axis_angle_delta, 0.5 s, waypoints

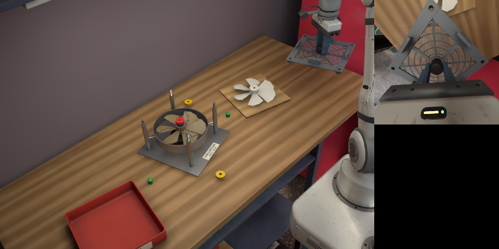R 449 -334 183, 0 1 -100, 89 -45 0, 31. Camera -188 773 941, 60 -44 -66, -66 -75 -9

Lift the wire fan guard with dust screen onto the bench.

position: -1.2 -4.2 -5.4; rotation: -0.97 0.25 0.02 0.3; gripper: 2.0
